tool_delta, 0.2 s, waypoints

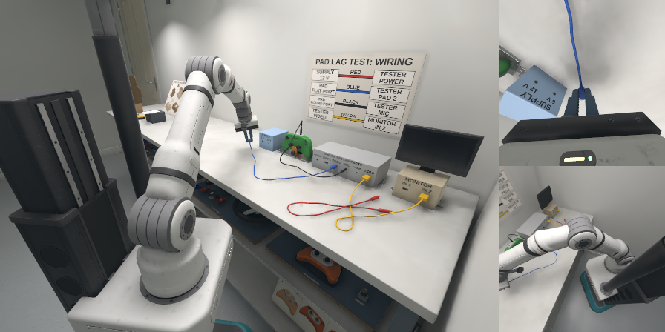R -6 373 1097, 14 93 34, -99 16 -3, 11. Base. Camera 434, -1 43 90, 100 2 0

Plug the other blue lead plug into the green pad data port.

R504474473522502468489 B500500500
